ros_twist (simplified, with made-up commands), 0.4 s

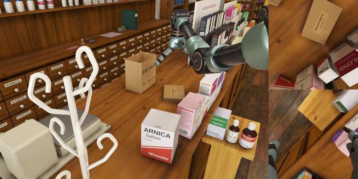R 657 -237 223, 0 0 -100, 0 100 0, 126, tips 0 -75 146, 12 74 147, -12 74 147. L 657 237 218, 0 0 -100, -1 -100 0, 126, tips 0 101 127, 12 -100 130, -12 -100 130. Camera -249 625 584, 87 -16 -47, -19 -98 -1

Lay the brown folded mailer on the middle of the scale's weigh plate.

right_twist: {linear: {x: -0.001, y: -0.001, z: 0.000}, angular: {x: 0.00, y: 0.00, z: 0.00}}
right_gripper: {position: 0.126}
right_thumb: {thumb_x: 0.000, thumb_y: 0.000, thumb_z: 0.000}
right_index: {index_x: 0.000, index_y: 0.000, index_z: 0.000}
right_middle: {middle_x: 0.000, middle_y: 0.000, middle_z: 0.000}
left_twist: {linear: {x: 0.017, y: -0.013, z: -0.106}, angular: {x: -0.07, y: -0.31, z: -0.32}}
left_gripper: {position: 0.126}
left_thumb: {thumb_x: 0.000, thumb_y: -0.021, thumb_z: 0.018}
left_index: {index_x: 0.000, index_y: 0.020, index_z: 0.013}
left_middle: {middle_x: 0.000, middle_y: 0.020, middle_z: 0.013}
